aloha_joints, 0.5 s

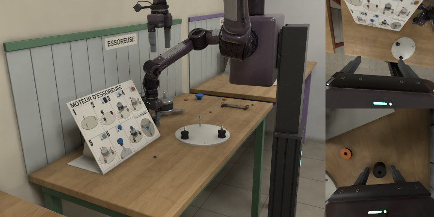R joints 86 -2 -121 53 -62 14 78, 559 -14 18, 0 0 -100, 95 -31 0, 62. L joints 10 147 19 120 -76 62 133, 343 296 452, 0 0 -100, 0 -100 0, 110. Torso joints 798. Base. Camera -227 1443 619, 42 -85 -31, -90 -44 -3
[0.181, 2.558, 0.332, 2.095, -1.329, 1.083, 2.326, 1.00, 1.498, -0.032, -2.110, 0.932, -1.080, 0.246, 1.364, 0.57, 0.798, 0.000, 0.000, 0.000]

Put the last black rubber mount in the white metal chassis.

[0.180, 2.559, 0.332, 2.095, -1.329, 1.083, 2.326, 1.00, 1.498, -0.032, -2.111, 0.932, -1.080, 0.246, 1.363, 0.28, 0.798, 0.000, 0.000, 0.000]
